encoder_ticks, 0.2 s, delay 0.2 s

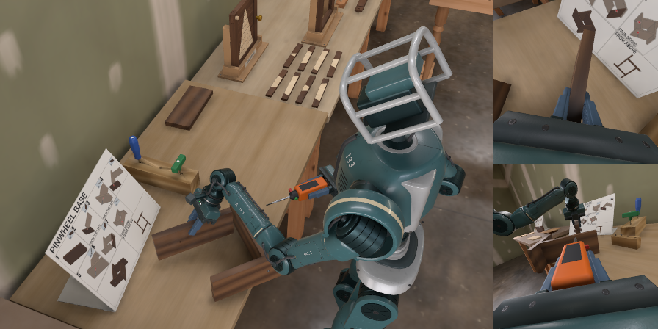R joints -43 5 13 113 -66 58 -111, 273 -163 918, 70 72 -1, 72 -70 0, 42. L joints 33 -6 -28 76 -23 -97 -112, 569 123 924, 40 40 -83, 71 -71 0, 22. Torso joints 496. Base. Camera 7 1010 2240, 27 -65 -71, -93 -36 -2
1559,2101,2193,3337,1295,2706,783,42,2425,1974,1727,2911,1790,946,777,22,496,0,0,2048

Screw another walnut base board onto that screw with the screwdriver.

1557,2100,2193,3338,1297,2707,781,32,2414,1974,1722,2914,1786,949,784,1,496,0,0,2048
